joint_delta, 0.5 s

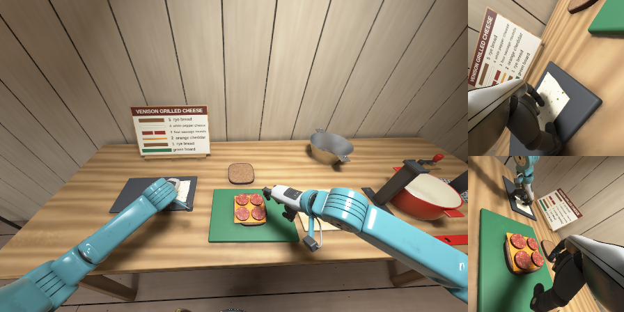R joints 44 44 -58 127 35 -60 21, 429 -86 92, 20 7 -98, 64 74 18, 34, tips 15 13 110, 15 81 111, 6 44 74. L joints 18 35 -29 114 -2 -88 37, 464 310 9, -1 32 -95, -98 -17 -4, 23, tips 16 -21 106, 16 -74 107, 6 -44 74. Torso joints 348. Base. Camera 136 11 553, 75 10 -65, 14 -99 0

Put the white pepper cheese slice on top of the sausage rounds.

R461695598596500535604499t500501499i500500500m500500500 L499500499494503503499499t501501501i500500500m500500500 B500500500
